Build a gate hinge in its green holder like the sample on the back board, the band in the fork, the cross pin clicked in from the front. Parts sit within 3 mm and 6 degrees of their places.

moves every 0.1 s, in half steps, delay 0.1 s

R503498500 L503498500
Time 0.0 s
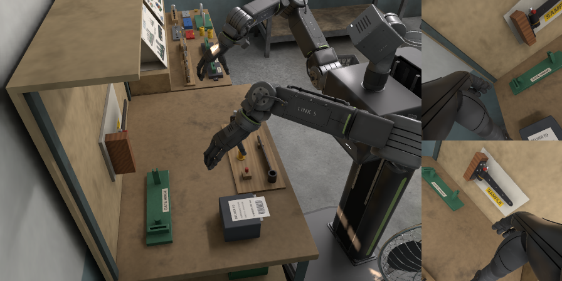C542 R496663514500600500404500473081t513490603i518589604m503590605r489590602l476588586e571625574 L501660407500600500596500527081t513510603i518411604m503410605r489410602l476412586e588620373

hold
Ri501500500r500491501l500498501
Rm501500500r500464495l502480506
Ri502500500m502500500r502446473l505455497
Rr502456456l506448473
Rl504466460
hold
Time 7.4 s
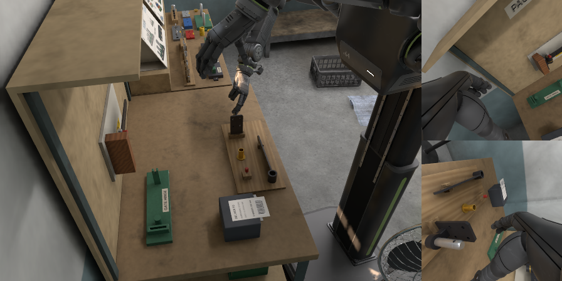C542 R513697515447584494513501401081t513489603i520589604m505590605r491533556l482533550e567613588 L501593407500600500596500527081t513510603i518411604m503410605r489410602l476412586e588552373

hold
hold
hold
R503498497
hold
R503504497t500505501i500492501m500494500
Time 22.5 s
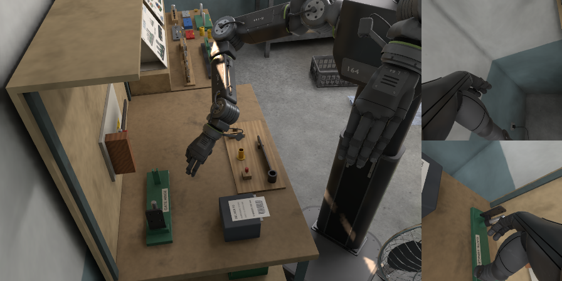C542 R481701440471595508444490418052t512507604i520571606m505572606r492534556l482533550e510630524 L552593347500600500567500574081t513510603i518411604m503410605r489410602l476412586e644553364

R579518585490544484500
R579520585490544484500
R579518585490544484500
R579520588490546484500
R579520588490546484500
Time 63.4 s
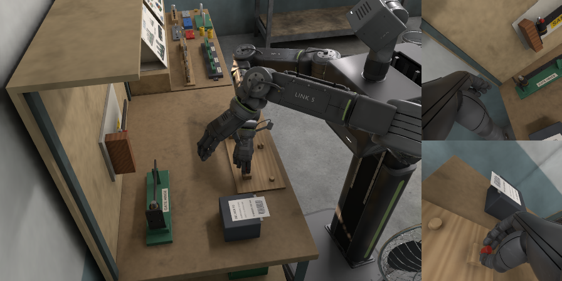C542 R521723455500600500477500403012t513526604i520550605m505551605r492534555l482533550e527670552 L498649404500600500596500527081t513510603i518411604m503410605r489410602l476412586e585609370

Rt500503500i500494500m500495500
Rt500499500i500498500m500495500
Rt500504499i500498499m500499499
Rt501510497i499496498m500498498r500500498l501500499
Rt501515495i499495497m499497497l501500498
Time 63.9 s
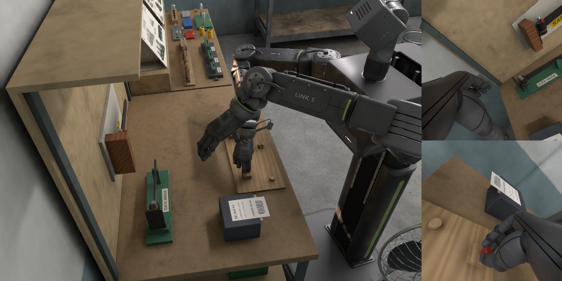C542 R521723455500600500477500403008t513526604i520546606m505547605r492534555l482533550e527670552 L498649404500600500596500527081t513510603i518411604m503410605r489410602l476412586e585609370

Rt501511497i499495498r500500498
R503496500m500495498r500500498l501500498
R503482500m500494498r500500498l501500498
R501466501i498494498r500500498
R501454499501496504500t501510497r500500498l500500498
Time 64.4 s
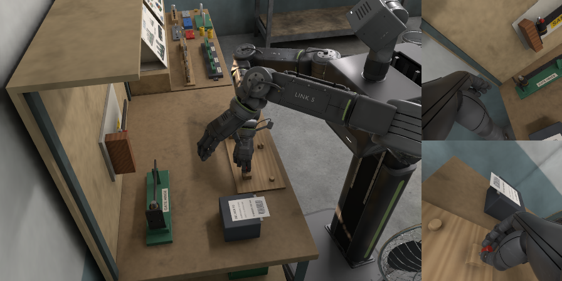C542 R521721455500600500477500403005t513529604i520546605m505548605r492534552l483533547e527670552 L498649404500600500596500527081t513510603i518411604m503410605r489410602l476412586e585609370

R500450497503494509500r500500498l500500498
R497448486507488516500t501511496r500500498e486466480
R490450476511482523500m500494497r500500498l500500498e479460464
R483452460513476530500t501512496r500501498l500501499
R478458449514474534500l500501499
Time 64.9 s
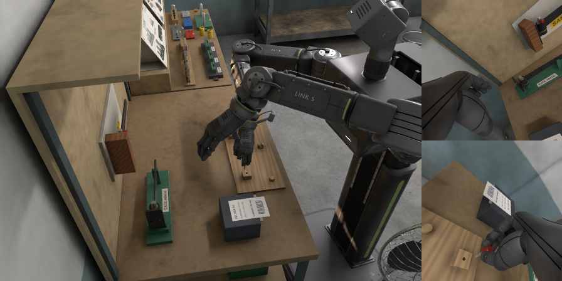C542 R519711452490599504485502401005t513529604i520546605m505547605r492534549l482533544e526663549 L498649404500600500596500527081t513510603i518411604m503410605r489410602l476412586e585609370

R474466442515474535500i499493498m499493497
R471470439514472537500t501514495i499493497r500501499l500501499
R469474438514472537500
R468476439515472538500
R468476439515472538500
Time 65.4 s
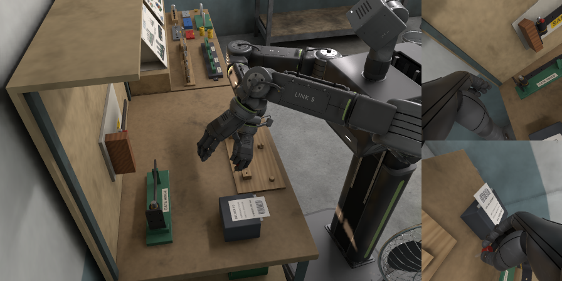C542 R511704440463593510504512401004t513529604i520545605m504547605r492535548l482535543e520657534 L498649404500600500596500527081t513510603i518411604m503410605r489410602l476412586e585609370

R468476439514472537500
R468478439514472537500
R469480440514474537500
R471484442512474535500e500478435
R474488447512476533500t501513496i498494498m500492496r499501499e503478443
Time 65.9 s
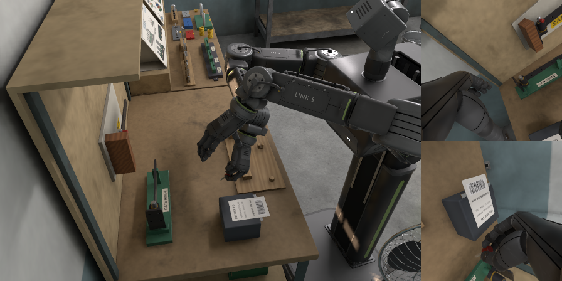C542 R503699427438578509518526405004t513529604i520545605m504547605r492536547l482535543e518651519 L498649404500600500596500527081t513510603i518411604m503410605r489410602l476412586e585609370

R479498462508480526500
R486506474507486518500
hold
R499504496
R501500501500498503500
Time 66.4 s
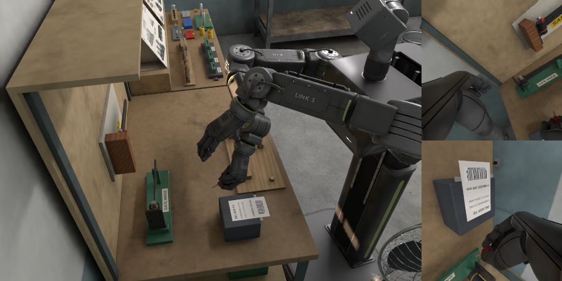C542 R499699419426567506525535410004t513529604i520545605m504547605r491536547l482535543e518649510 L498649404500600500596500527081t513510603i518411604m503410605r489410602l476412586e585609370

hold
hold
hold
R501500501
hold
hold
R503500503
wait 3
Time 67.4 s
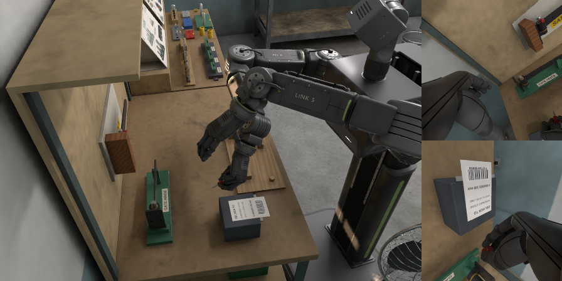C542 R499699419426567505525535410004t513529604i520545605m504547605r491536547l482535543e518649510 L498649404500600500596500527081t513510603i518411604m503410605r489410602l476412586e585609370

B500502495
B501508482
R501498501 B501515464
B502521449
B502524442
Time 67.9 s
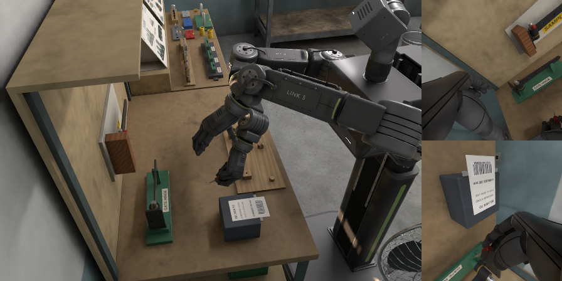C542 R496699425426567511518535408004t513529604i520545605m504547605r491536547l482535543e521649513 L494649410500600500598500520081t513510603i518411604m503410605r489410602l476412586e580609369

B502524442
B502521449
B502515464
B501508483
hold
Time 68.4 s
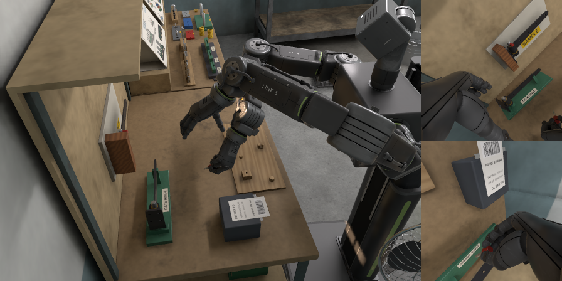C542 R492699438429567524501535407004t513529604i520545605m504547605r491536547l482535543e533649521 L487649423500600500600500502081t513510603i518411604m503410605r489410602l476412586e564609368

Rt500513495
hold
hold
hold
R497502494504496504500 L494510491506500500500t500499500i500501500m500502500r500502500l500501501
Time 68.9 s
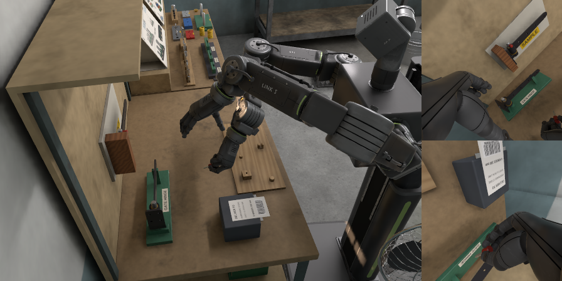C542 R492699438429566524501535406004t512529604i520545605m504547605r491536547l482535543e533649521 L487649423500600500600500502081t513510603i518411604m503410605r489410602l476412586e563609368

R490504487507492510500 L485524484513500502500t500496501i500505501m500505500r500505500l500503502
R480508477513486516500 L471542470524498502500t500496501i500505501r500505500
R473512467515482521500 L459558459534498503500t500492501i500507501m500505500r500505500l500503502
R468516462520478526500 L449572449541498502500i500505500m500505500r500505500l500503502
R465518456521474530500 L445580444545498503500t500495501i500502500m500501500l500504502
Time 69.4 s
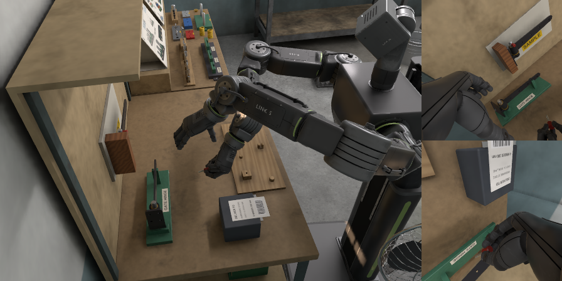C542 R488701434421558523505543410004t512529604i520545605m504547605r491536547l482535543e533649516 L481657418500599515600500503074t513504605i518418606m503416605r490416602l476416588e562615362

R462518456522472531500 L442582442548498503500t500482501i500509501m500505500e489584446
R462518456522472531500 L442584442548498503500t500497500i500502500m500501500r500501500
R462516459522472531500 L442586442548496503500t500487500i500507500m500505500
R461516457522472531500 L441586443547496505500t500509499i500496499m500500501
R459518459524472533500 L440588442547496505500m500499500
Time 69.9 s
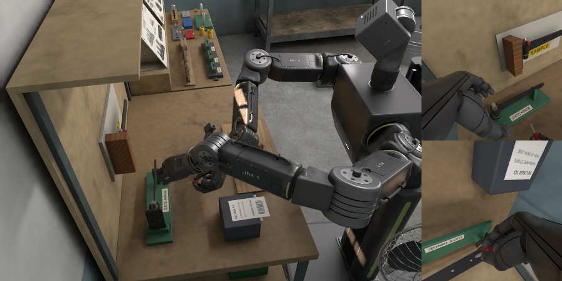C542 R478704424407535513511559420004t512529604i520545605m504547605r491536547l482535543e532652505 L468675407499588548600500504056t513492605i518425606m503421605r490419602l476419590e559633351

R459518459524472533500 L440588442549496505500m500499500
R458518460524472533500e503532452 L440588444549496505500i500498500
R459516462522474531500e502548459 L440588447548496503500
R459516467521474530500 L445588459544496505500
R461512471520476526500 L451584473541496505500
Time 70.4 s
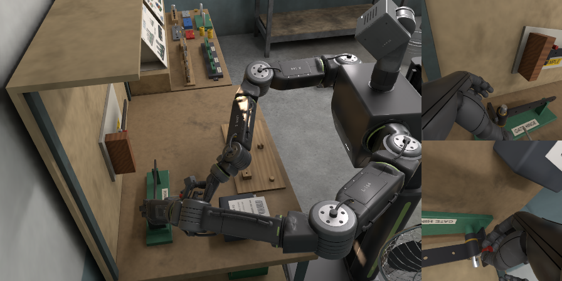C542 R468708414401512498510575435004t512529604i520545605m504547605r491536547l482535543e532657495 L454693396496566575600499505068t513501605i518420605m503420605r490419602l476419590e554658349

R465508481515482521500e506546477 L465570493532496504500e467594561
R472504488511488514500e506544486 L477554505523496503500e473572555
R483502497506494509500 L490532510513498502500
hold
L503502506
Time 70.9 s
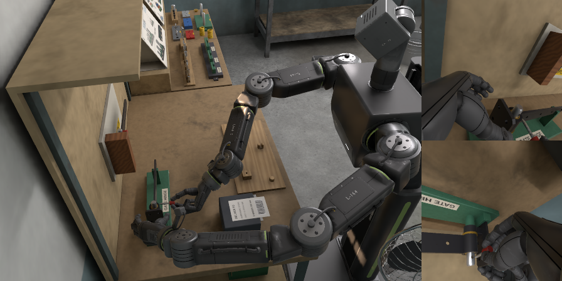C542 R461709410401501488507582443004t512529604i520545605m504547605r491536547l482535543e533665490 L447705394494550586600500507068t513501605i518420605m503420605r490419602l476419590e548675359

R503498503
hold
hold
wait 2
R503496503 L506494506
L506492506
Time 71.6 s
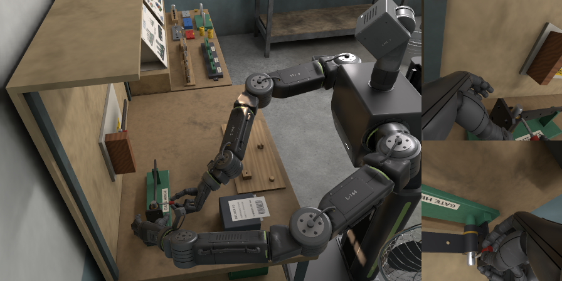C542 R461709410401500488507582443004t512529604i520545605m504547605r491536547l482535543e533666491 L447705395494550586600500507068t513501605i518420605m503420605r490419602l476419590e548676360

hold
R503498503
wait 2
R501498504500496494500 L503502511t500497500i500505500m500505500r500505500l501504502
R500498506500494492500e499500504 L503506517
R499498507500492492500 L503510525t500497500i500505500m500505500r500505500l500504502
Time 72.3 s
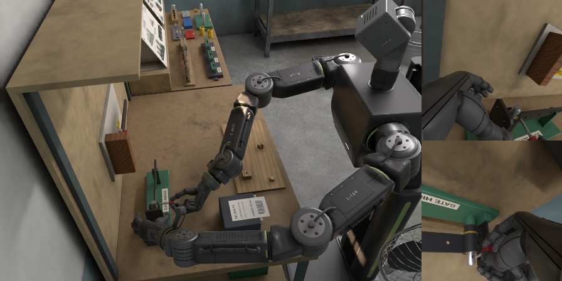C542 R461709410401501487508582443004t512529604i520545605m504547605r491536547l482535543e533665491 L448705395494550586600500507067t513501605i518421605m503421605r490420602l477420590e548676359

R497498506500494494500e500510506 L501512527t500497500i500505500m500505500r500505500l500504501
R496498504 L501508521t500497500i500505500m500505500r500505500l500507501
R497498503500498497500e501516499 L501506516t500497500i500505500m500505500r500505500l500505500
R496498501e501518496 Lt500497500i500505500m500505500r500505500l499501499
R496498501e503520497 Lt500497500i500505500m500505500r500505500l499498498
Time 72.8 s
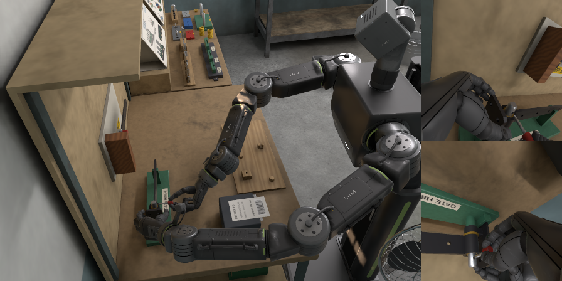C542 R460709410402505483514582444004t512529604i520545605m504547605r491536547l482535543e533666492 L447707399494550586600500507054t513496605i518430605m503429605r490429602l478431593e548677361

R496498501e503518494 Lt500497500i500505500m500505500r500505500l499497498
R496498501e504518496 Lt500497500i500501500m500500499r500505500
R496498501e503516492 Lt500496500i500499500m500499500r500505500l500502499
R494498503e503516492 Lt500492499i500505499m500503499r500504500l500507500
R494498503e503514492 Lt501474495i500516497m500510498l500507500
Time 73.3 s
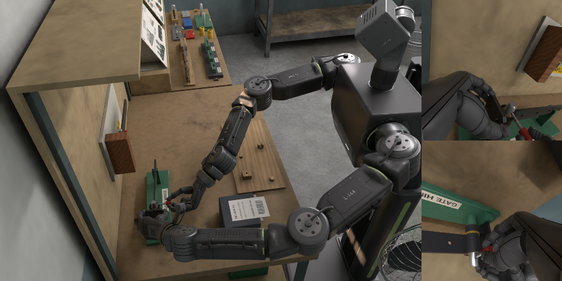C542 R458709410402506483515582444004t512529604i520545605m504547605r491536547l482535543e533670492 L447708400494550586600500507048t513492605i518433605m503431605r490436602l477430592e548678361

R493498501e504516490 Lt503459487i499525494m500515496r500506499
R492498500e506516489 L506498503t504455483i499526493m500516496r500507499
R492498500e504516484 Lt505454481i499528491m501518495l500502500
R490498501 L507498501t505454481m501520495l500504500
R490498501t500512496i498493497m501491495 L507498501r500503500
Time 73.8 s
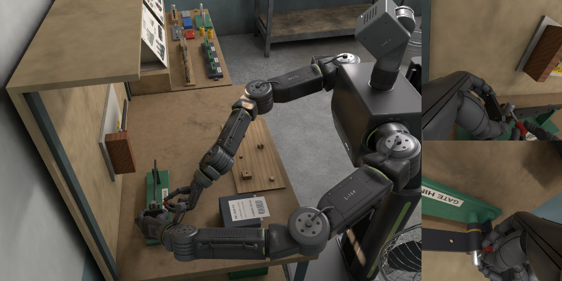C542 R456709410402506483515582444004t512530604i520545605m504547605r491536547l482535543e534673491 L447708400494550586600500507042t513488604i518436605m503432605r489444601l477437592e548678361

R490498501 L508496500
R490498501 Li497528491m501522494r500500501
Ri499494498m499493497 L507496501t505456481m501521494r500498501
hold
hold
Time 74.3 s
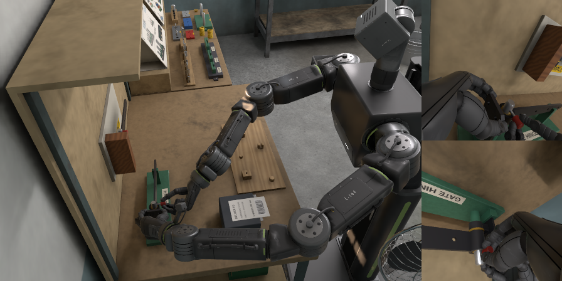C542 R454709409402506483515582444005t511529604i519544605m506548605r491536547l482535543e535673489 L448708400494550586600500507041t512487604i518435605m504431605r489446601l477441592e548677360

R503498503t501510497i499496498m500494497
R506498503t501503499i500499499m500498499 L507498501
R507498504t500499500i500501500m501500500
R508498506t500499500i500501500m500501500
R514498506t500498500i500502500m500502500
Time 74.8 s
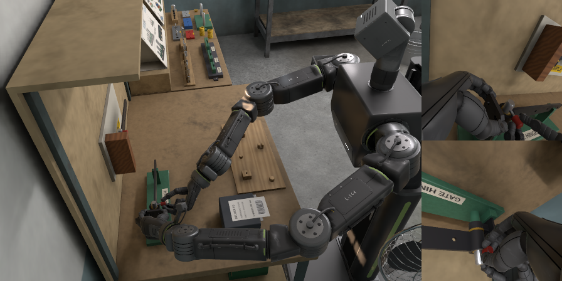C542 R455709410402506483515582444007t511528604i520545605m506549605r491536547l482535543e534673489 L448707400494550586600500506041t512487604i518435605m504431605r489446601l477441592e548677360

R521496504t500498500i500503500m500502500
R525494506500502503500t500496500i499504500m500504499
R524490507499502504500t500497500
R515484510499504507500t501499500i500506500m500503500r500500501l500499502
R508480509499506510500r500498505l500498505
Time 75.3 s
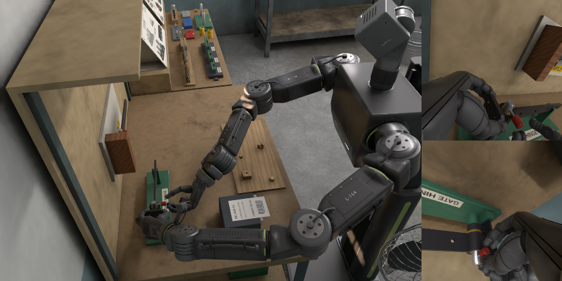C542 R458708411401504484513582444015t511524604i519549605m506554605r491536547l482535543e534674493 L448707400494550586600500506041t512487604i518435605m504431605r489446601l477441592e548677360

R501484507r500499504l500499504
R497490506r500498505
R496494504r500499504l501500501
R494496503i500501500l501500501
R493496501
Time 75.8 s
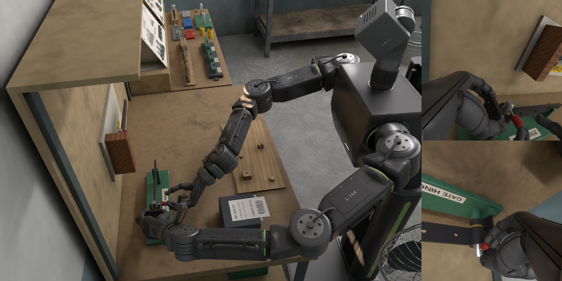C542 R458706412401501486508582443017t512524604i520554605m506554605r491534554l482533547e534674494 L448707400494550586600500506041t512487604i518435605m504431605r489446601l477441592e548677360

R490496501r500500501l500500501
R487496501m499501501l500500501
R486498500i501502501l500500501 Lt507457482m500523494
R483498500l500500501 L506498503
R482496501500502503500i501503502
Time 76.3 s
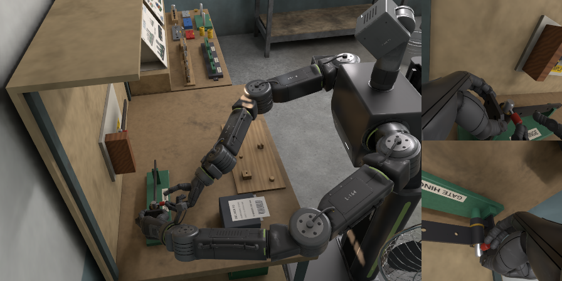C542 R456706411401501486509582443016t512524604i520553604m505553605r491534555l482533549e534673493 L448707400494550586600500506041t513486604i518434605m503430605r489445601l477441592e548677360

R484496501m500502501
R486496503l501500501 L508498503
R487496501i501503501
Rm501502501 Lt506458482r501500500
R487496504i500504501
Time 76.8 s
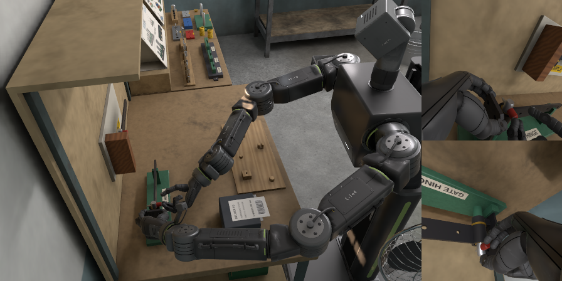C542 R455706411401501486508582443016t512524604i520552605m505554605r491534555l482533550e534673491 L448707400494551586600500507041t513486604i518434605m502430606r489445602l477441592e548677360

Ri500505501
Rm500503501 Li499531490r501502499
R489496503i500506502
Rm500503502
Ri500506502
R493496504i500507502 Lt506460483m502525493r500499501
R501496504 L504498501
R507498504499500501500m501503502 L501498501
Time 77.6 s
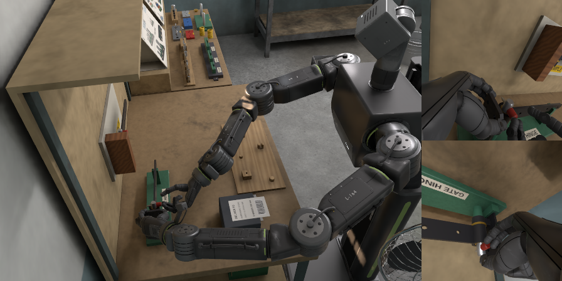C542 R455706411401501486509582443017t512524604i520553605m505554605r491534555l482533550e534673490 L448707400494550586600500507041t513485604i519434605m503429606r490447600l477441592e548678360

R508502500i501507501 Lt506459482r499497501
R509510497 L500498500
R509514492i500497499m500502500 L501496501
R504514490i500495499m500499499 Lt506456482i498527492m500521494r500498501
R497510491
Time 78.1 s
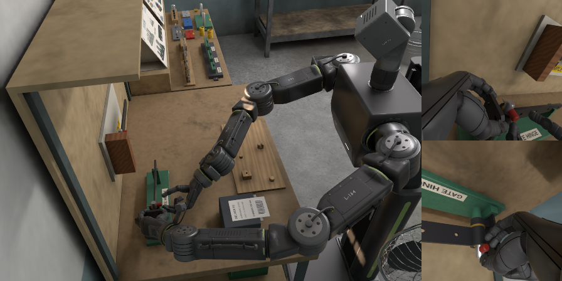C542 R456707410401500486508582443022t512524604i520560606m506557607r491534555l482533550e534674491 L448708400495550586600500506041t513488604i519436605m504432605r489446601l477441592e548678361

R493504496m499498499
R489500500i500499500
R490498501 L504498501500498500500
R493498501
R496498501
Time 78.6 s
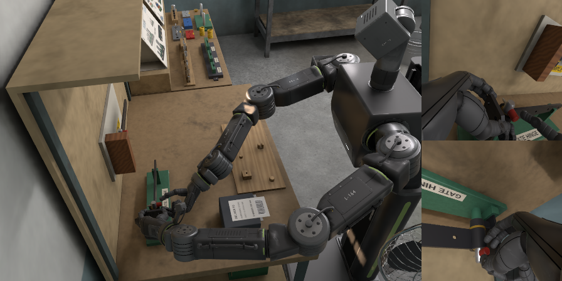C542 R453709409401500486508582443018t512524604i520555606m505555605r491534555l482533550e535675487 L448708400494550586600500506041t513488604i519436605m503432605r489446601l477441592e548677361

hold
hold
hold
Rt501501501i500497500m500497500 Lr501499500
Rt501503501i500495500m500495500
Rt501504500i500494500m500495500
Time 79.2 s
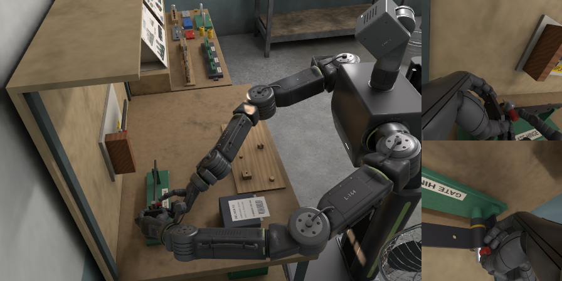C542 R453709408401501486508582443017t512525604i520554606m505553605r491534555l482533550e536675486 L448708400494551586600500506041t513488604i519436605m503432605r490446601l477441592e548677361

Rt500506500i499493500m500495500 Lr500502500
Rt500501499i499492499m500495499
Ri499491499m500495500
Rt500501499i499490498m500495500 Li498528491r500498500
Rt500503499i500498499m501500500
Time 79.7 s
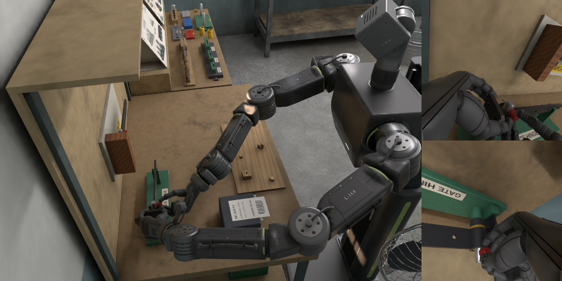C542 R453709408401501486509582443009t513526605i520547606m505546605r491534555l482533550e536675486 L448708400494551586600500506041t513488604i519436605m503432605r490447601l477441592e548677361

Rt501509498i499497498m500499498l500500499
Rt501514496i499496498m500497497r500500498l500500498 Lr500501500
Rt501515496i498494498m499494497 L503498500r500504499
R501498504r500500497l501500498
Ri498493498l501501498 Li498527491r500497501
R504498504i499493497r500500498 Lr500494502
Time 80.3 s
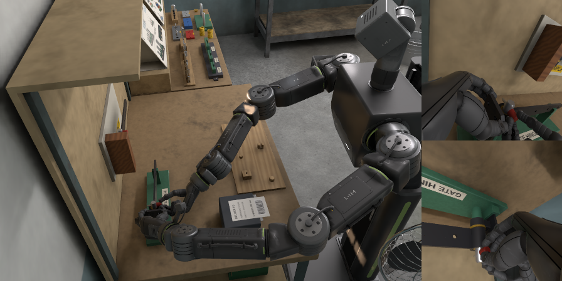C542 R453709409401500486508582443005t513528604i520547606m505546605r491534553l482533548e536675486 L447708400495551586600500506041t513488604i519436605m503432605r490449600l477441592e548677361

Rr500500498l500500498
Lr500498501
Rm500494497r500500498l500500498 Lr500500501
hold
Ri498494498r500501498l500501498 Lr500498501
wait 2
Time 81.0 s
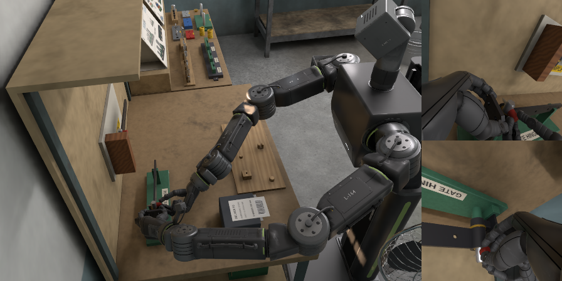C542 R453709409401500486508582443005t513529604i520546605m504546605r492534549l482534544e535675487 L447708400495551586600500506041t513488604i518436605m503432605r490447601l477441592e548677361

Rt501506498i499497499m500497498 Lt503475495i498514497m501511498r500499500
R501498501t500499500i501500500m500499500r500499501l500500501 Lt500501500i500501500m500501500r500501500
Ri500501500m500501500 Li500499500m500499500r500499500l500499500
R506498503t500499500i500502500m500502500 Lt500501500i500499500m500498500r500498500l500498500
R518498504t500499500i500503500m500503500 Lt500501500i500499500m500498500r500497500l500497500
R531496506t500497500i500503500m500503500 L504496499t500502500i500499500m500498500r500496500l500496500
R545490512t500492500i500510500m500510500r500500502l501499502 L504490490t500508499i499493500m500492500r500487501l500487500
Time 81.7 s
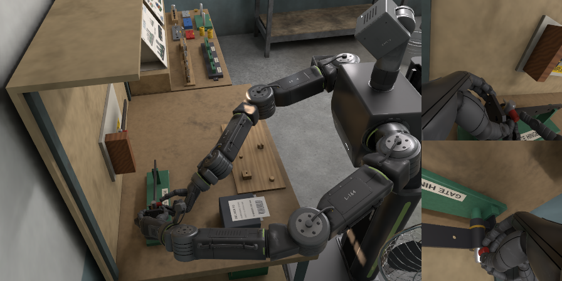C542 R454709409401500486508582443010t513526605i521549606m505549605r492533549l481534544e535675487 L447708400494550586600500507048t513492604i519432605m503430605r490444601l477438592e548677361

R555480519t500493500r500500503 L507480479t500511500i499486500m500487500r500483502l501486500
R562468526t500496500m501508500l500499502 L507464470t500509500i499484499r500484502l501488499
R565456532 L509450469t500504500i500493499m500495499r500487500
R563450536r500500502l500500501e488472554 L509434472t500499500i500501500m500501500r500492499l500496498
R559450534i499501500l500500501e491472548 L509428477m500504500l499497499
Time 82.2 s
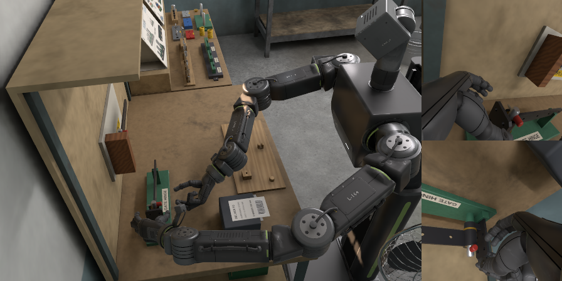C542 R466703413401500486508582443026t512520605i521558606m505559605r492533552l482533547e533674498 L448702394494550586600500507072t513502604i518418605m503417605r490424603l477423591e549675358

R548458529r500500502l500500501 L507432484
R538468521l500500501 L506446489
R523480514r500500501l500500501 L504468496
Rr500501501l501500502
hold
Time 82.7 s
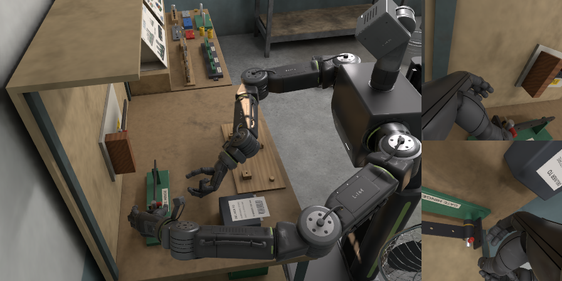C542 R475696418401500486508582443027t512520605i520559606m505559605r492533554l481533548e532670507 L449690391494550586600500507067t513501604i518421605m503421605r490421602l476420590e550669355

hold
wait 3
L506498503
hold
hold
hold
